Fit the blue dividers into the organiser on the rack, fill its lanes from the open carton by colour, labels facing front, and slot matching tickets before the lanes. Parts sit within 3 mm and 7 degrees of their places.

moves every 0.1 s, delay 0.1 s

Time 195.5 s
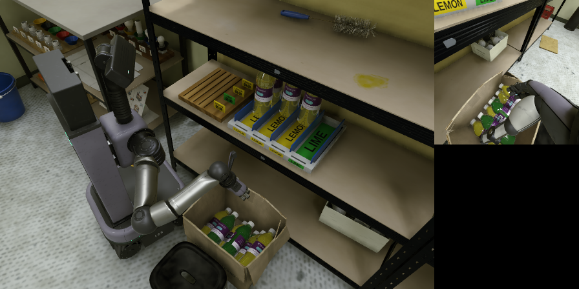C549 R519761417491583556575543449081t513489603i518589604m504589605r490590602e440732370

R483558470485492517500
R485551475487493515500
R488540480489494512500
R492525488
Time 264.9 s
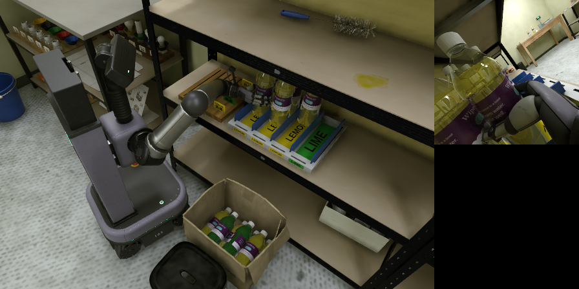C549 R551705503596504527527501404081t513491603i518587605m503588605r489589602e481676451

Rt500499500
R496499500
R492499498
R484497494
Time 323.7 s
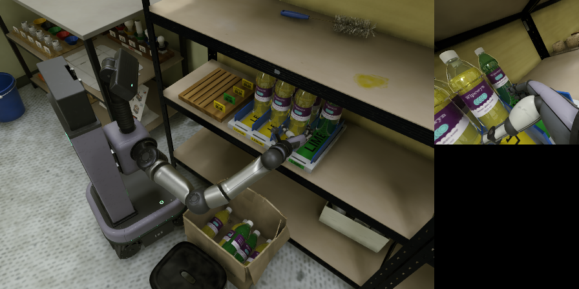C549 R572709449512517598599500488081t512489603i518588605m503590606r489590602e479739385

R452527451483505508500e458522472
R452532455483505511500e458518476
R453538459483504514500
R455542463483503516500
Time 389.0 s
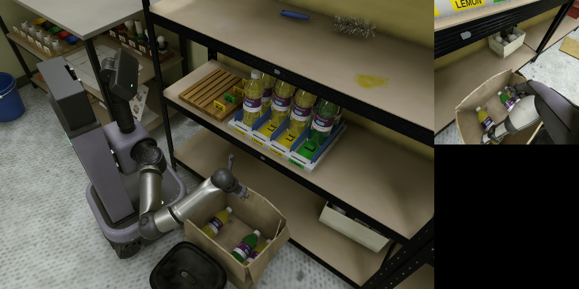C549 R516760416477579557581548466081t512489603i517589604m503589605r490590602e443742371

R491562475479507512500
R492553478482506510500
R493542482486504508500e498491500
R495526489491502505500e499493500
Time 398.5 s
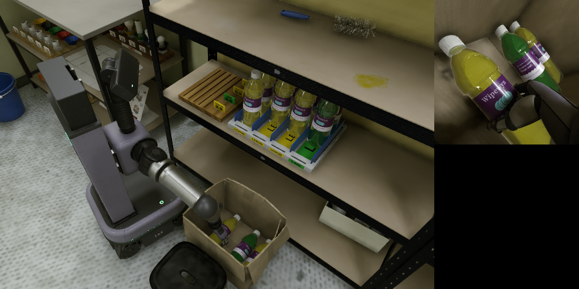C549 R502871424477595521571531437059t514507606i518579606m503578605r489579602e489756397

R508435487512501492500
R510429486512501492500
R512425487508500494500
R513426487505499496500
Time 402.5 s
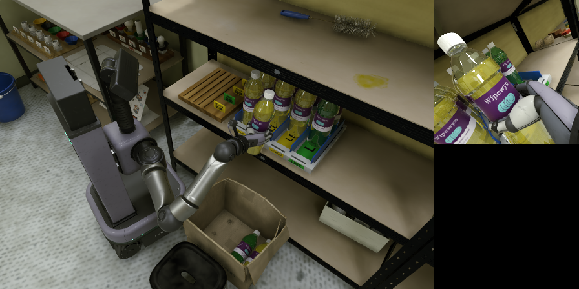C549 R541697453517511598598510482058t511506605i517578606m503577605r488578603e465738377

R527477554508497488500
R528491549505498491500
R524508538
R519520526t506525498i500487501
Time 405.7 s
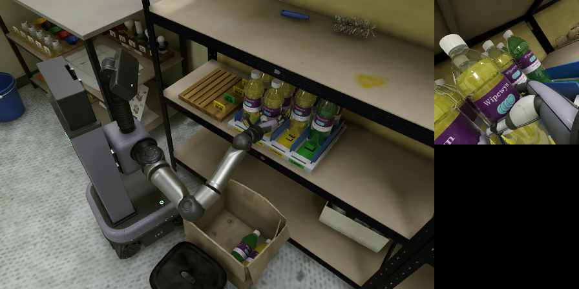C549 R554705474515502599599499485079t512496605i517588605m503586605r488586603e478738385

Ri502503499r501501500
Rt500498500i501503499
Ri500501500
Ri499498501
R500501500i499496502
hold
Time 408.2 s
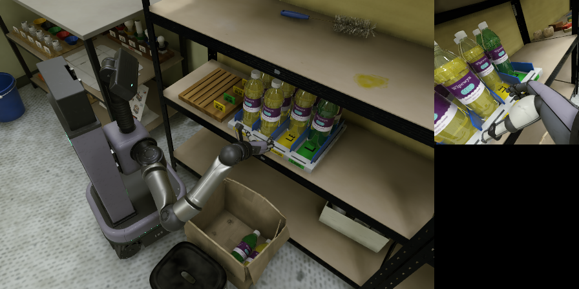C549 R536713441508539592595525481081t513492604i518586605m503587605r489587603e460739375

R458544462481498518500e462501489
R461548464480498518500e464499491
R466552466479499518500e463498492
R471556467479499517500e469497495
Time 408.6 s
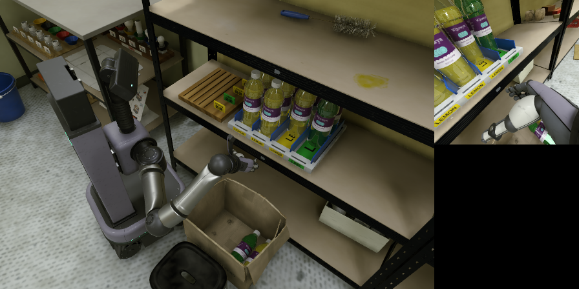C549 R523729429497558582589539476081t513492604i518586605m503587605r489587603e448739371

R477560469479500516500e470497496
R482563470479500516500e477495498
R486566473478501515500e481492499
R490567474478501515500e488489500
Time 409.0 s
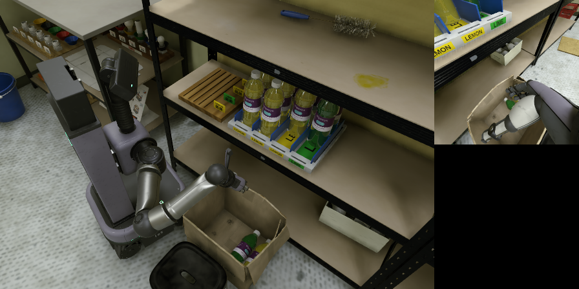C549 R516750419486573567581547466081t513492604i518586605m503587605r489587603e440738370

R492568476477501514500
R494568476478500514500
R495563479479500512500
R497553482483500510500
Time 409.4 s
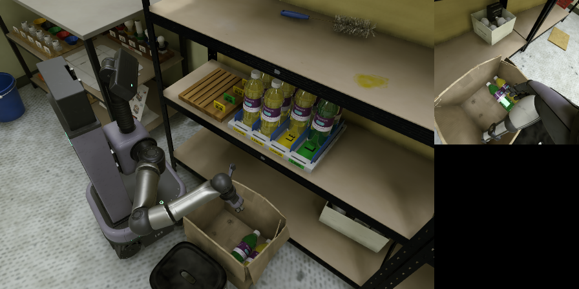C549 R514772410473584548573550453081t513492604i518586605m503587605r489587603e439735371

R498537488488501507500
R499521493493501504500
hold
hold
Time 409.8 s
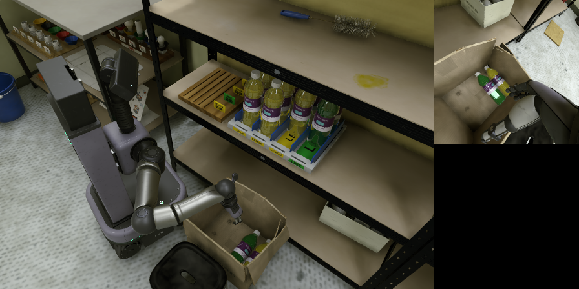C549 R513781407469586539570549448081t513492604i518586605m503587605r489587603e440734371

hold
hold
R501509501499500499500i500501500m500501500r500501500
R503520501497500499500e502497500
R505537500495500498500e507497501
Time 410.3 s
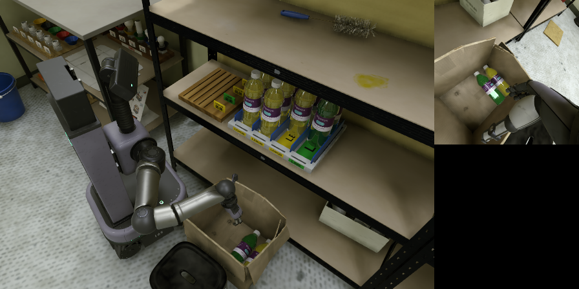C549 R513784407469587538570548447081t513492604i518587605m503587605r489588603e441733371

R507549499494500497500e510497501
R509557498493500496500
R509560499493500495500
R509561498493500495500
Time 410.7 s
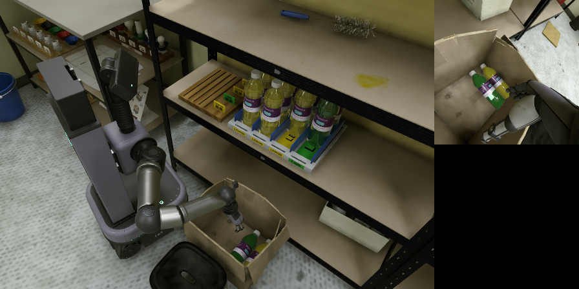C549 R516801406472591532571542444081t513492604i518586605m503588605r489588603e445733371

R509561499493500495500
R509562499493500496500
R509562499492500496500
R509562499492501496500
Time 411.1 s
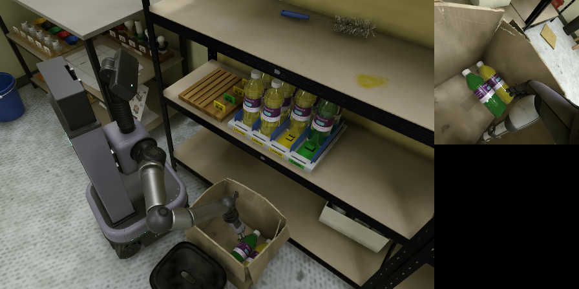C549 R519821405476594524573534441081t513492604i518586605m503588605r489588603e455736373

R509561498492501495500
R509561498493500495500
R508560498493500495500
R507552499494500496500
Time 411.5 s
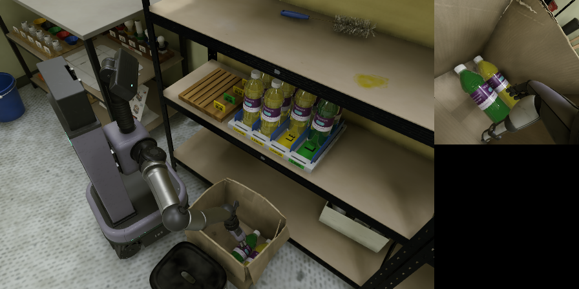C549 R522841404481597517574525438081t513492604i518586605m503588605r489588603e468742378

R506540499495500497500
R504524499
R502512500
hold
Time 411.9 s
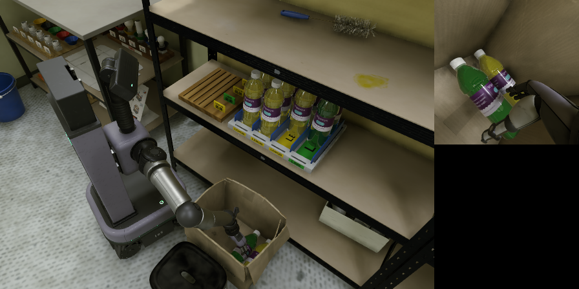C549 R524852404483598513575521437081t513492604i518586605m503588605r489588603e475745383

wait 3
R500499500
hold
R500499499
hold
hold
R500508499
R501517499499501500500
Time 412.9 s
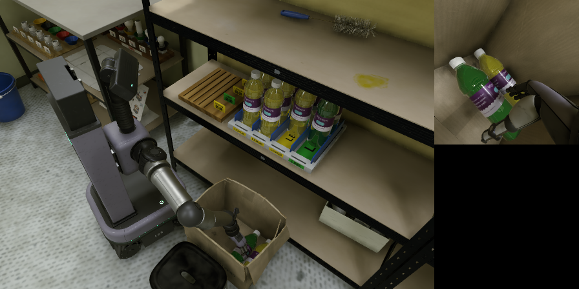C549 R524852404484598513575521437081t513492604i518586605m503588605r489588603e476746383

R501523499
R501522499
R500518499
R499513500
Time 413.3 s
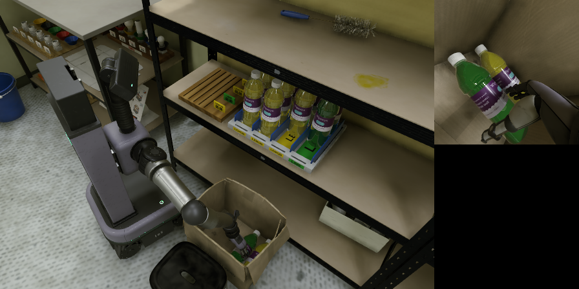C549 R524859403483598512574520436081t513492604i518586605m503588605r489588603e481749387

R495507505
R489501509
R485498513i500501500
R483497514
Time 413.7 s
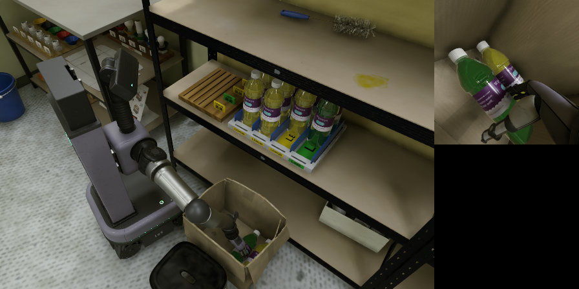C549 R523861404484598512574520436081t513492604i518588605m503590605r489588603e482749388

R482497515m500497500
R482498515m500496501
R482498515m500496501
R482499515m500496501
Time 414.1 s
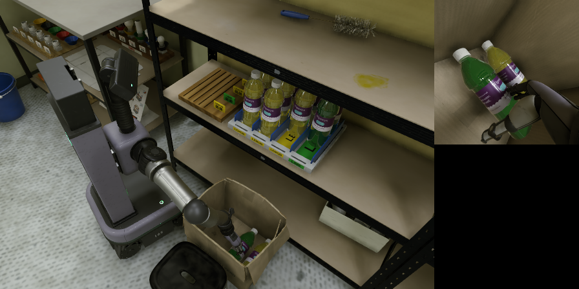C549 R518860409484598511575519436081t513492604i518588605m503589605r489588603e481749387

R482500515
R481501515
R481503515m501497501
R482503515
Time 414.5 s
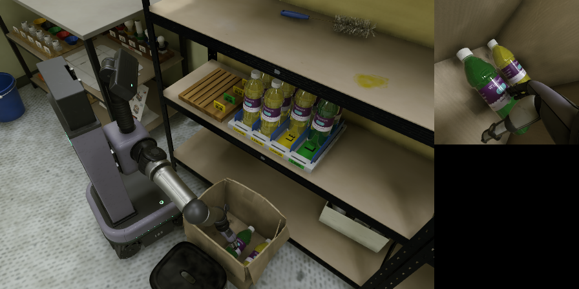C549 R513859413485598511574519436081t513492604i518588605m503586605r489588603e481749387

R482504514m501502501
R482504515
R485504512
R489503509m500502501
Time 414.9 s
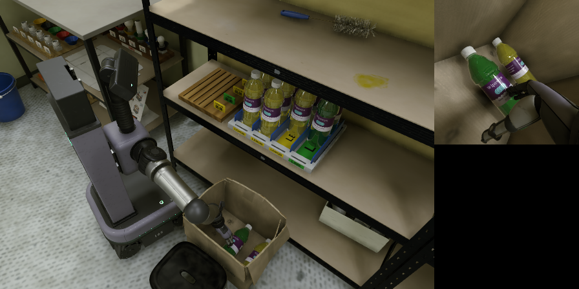C549 R507860418485598511574519436081t513492604i518588605m504585605r489588603e482750389

R494496505
R499488501m500503500
R509479493
R518474485
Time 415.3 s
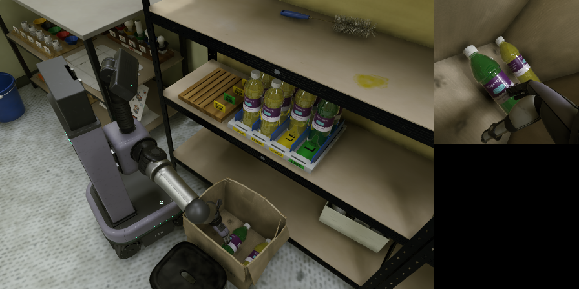C549 R505859419484598512574520436081t513492604i518588605m504587606r489588603e481749387

R528479477501500500500m500500499
R535488470
R540496466
R542499464
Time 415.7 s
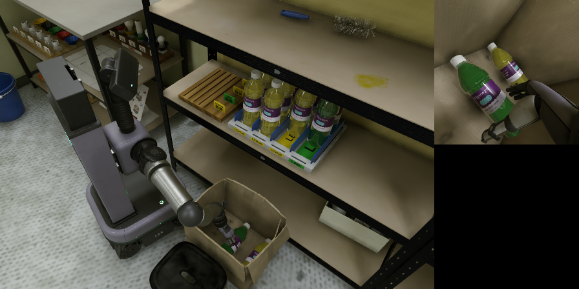C549 R512853413484598512574521436081t513492604i518588605m504588605r489588603e476746383

R543501464
R543501464500499499500
R543501464
R541501465
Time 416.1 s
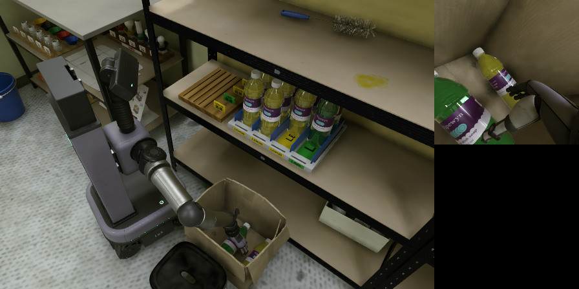C549 R527853400483598513574521437081t513492604i518588605m504588605r489588603e478747384

R530501475
hold
hold
hold
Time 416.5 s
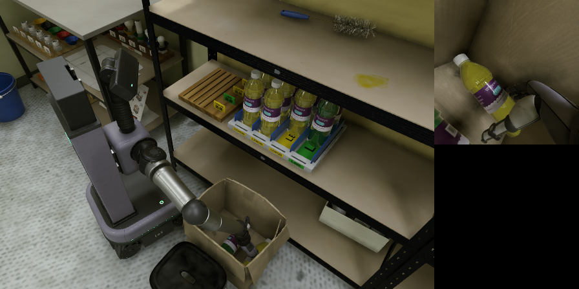C549 R537854393484598513575521437081t513492604i518588605m504588605r489588603e480748387

R500499500
hold
R499503501
R497511503
R496517503501501500500
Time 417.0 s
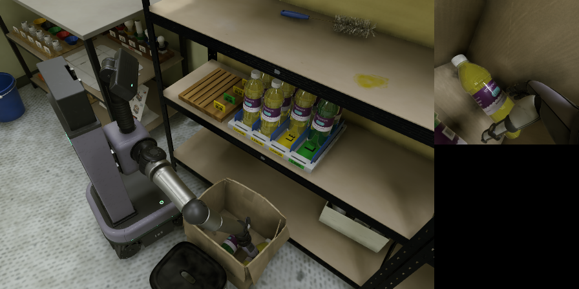C549 R537854393484598513575520437081t513492604i518588605m504588605r489588603e481748387

R497517503
R495512503
R492506507500500499500
R487501511
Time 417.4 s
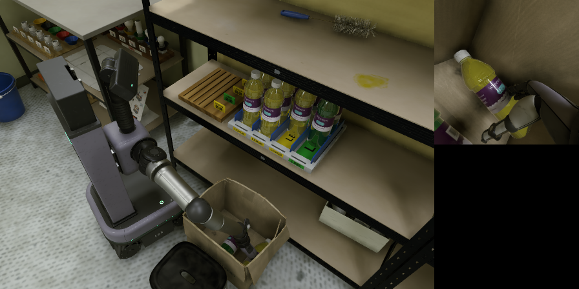C549 R536859393484598514574521436081t513492604i518588605m504588605r489588603e483750390

R483500514
R482500515
R482501515m500497501
R482502515m499497501
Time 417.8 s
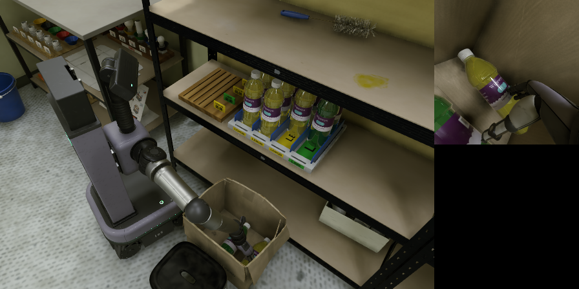C549 R532859397486598513575519436081t513492604i518588605m504589604r489588603e482749388

R482502515
R484503514
R487503511m500499501
R491499507500500501500
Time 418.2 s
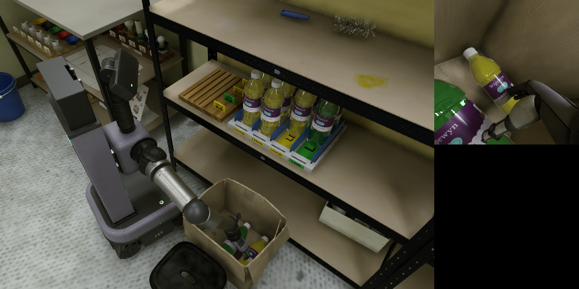C549 R526860402486598513575519437081t513492604i518588605m503587605r489588603e481749387

R494493504
R498486500497500498500i500499500r500499500
R502481497493500494500
R505483495489500489500
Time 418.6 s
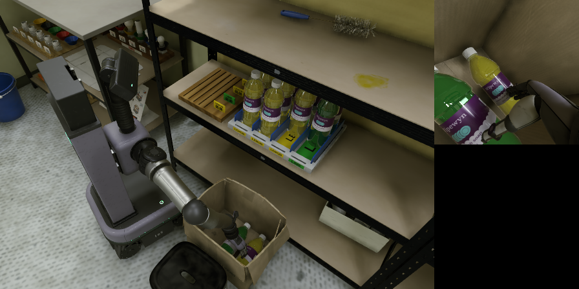C549 R524858403486598512575518436081t513492604i518587605m503586606r489588603e479748386

R508488493487500486500
R510497491487500485500
R513506490487500484500
R514513489488500485500e516518518
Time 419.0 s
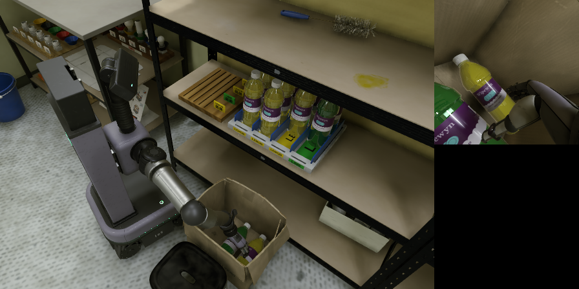C549 R527855400500600498576499435081t513492604i518587605m503587606r489587603e481749387

R516517489489499485500e518522521
R512516491492499488500
R508511495495499492500
hold
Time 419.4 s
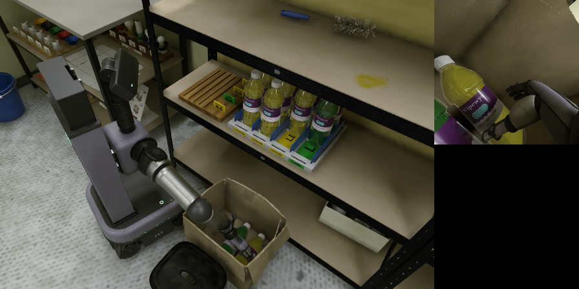C549 R532860396516598487575480437081t513492604i518587605m503587606r489587603e486755393

hold
hold
hold
R501509498505501506500t500504501i500496501r500497500
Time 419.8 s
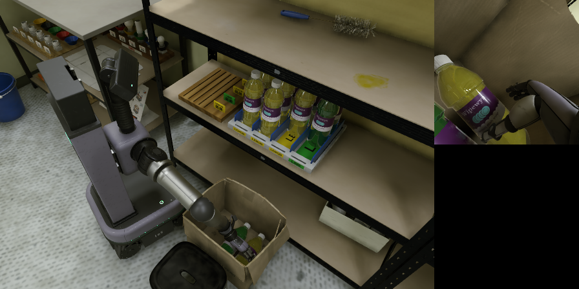C549 R533860396518597486574477437081t513492604i518587605m503587606r489587603e486755394

R503519497509501511500t500514503i500491502m500498500
R504527496509500511500t500505501i500497501m500501500
R504529497506500507500t500512502i500494501m500497500
R502525499499500498500t500519501i499490501m501495500
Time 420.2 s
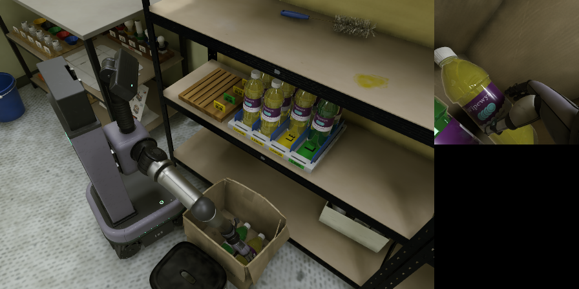C549 R533868395508600494576490436070t513501606i518581606m503586606r489584603e488758396

R501518500492500490500t500522500i499488501m501493500r500496500
R499513501487500485500t500514500i500489501m500496500r500495500
R498511502485500483500t501511500i500487501r500498500
R498511502489500487500t502521499i500483501m500495500r500497500
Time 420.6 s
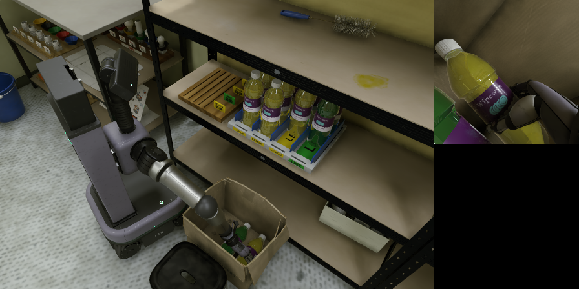C549 R534872395520597483573474437067t512503606i518581606m503583606r489583602e490765403

R498509501t502524499
Rt502525498i499480501m500493500
Rt502525498i499479501m500492500r500495501
Rt502525497i499478500m500491500r500494501
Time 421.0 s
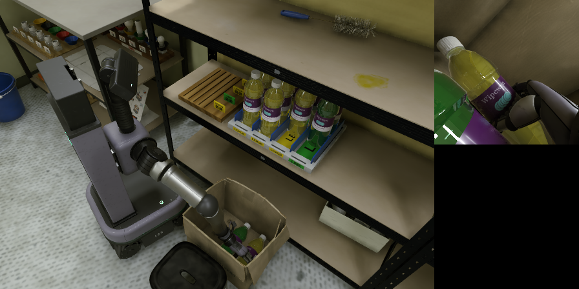C549 R534873395527594478571466439063t513507606i517582605m503583605r489584602e490769406

Ri500477500m500491500
hold
R499501502
R499493502
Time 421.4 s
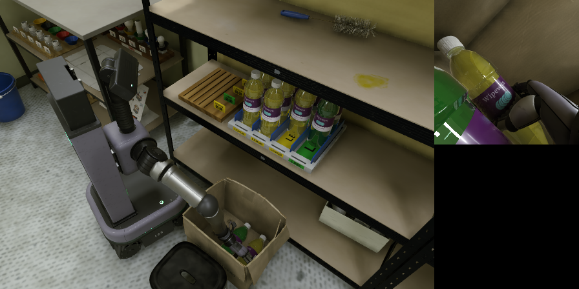C549 R534873394527594478571465439061t513507606i518580605m503582605r489582602e490769406

R500482503501499500500
R500465502506498500500
R501448500511496499500t500525497i499481500m500494500
R500436499516495499500
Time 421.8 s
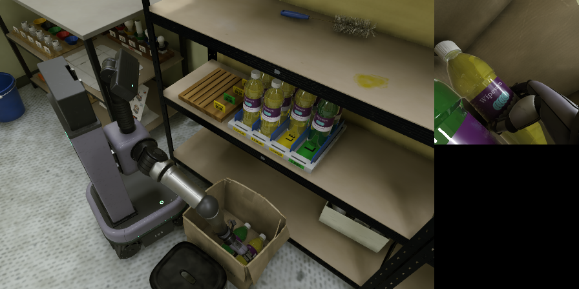C549 R534866395526595483573469439061t514505606i518578606m503580606r489580603e489761399

R498427501519494499500
R497423502518495501500e441447442
R496422504515496502500
R497423504512497504500
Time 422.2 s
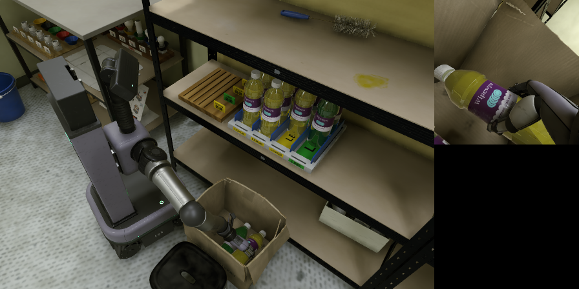C549 R533844396525597503576482438061t512505605i517577606m503580606r489581602e473744381

R497424504509498505500e444463474
R497424504507499506500t503527497i500484500m500496500e452464483
R496425505505500507500
R496425506505500508500
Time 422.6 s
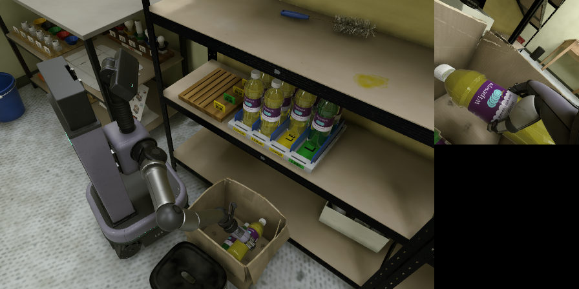C549 R532821397518598511577493437061t512506605i517577606m503580606r489581602e457733374

R496425506504500508500
R496426506504500508500
R496430506504500508500
R496448505503500506500
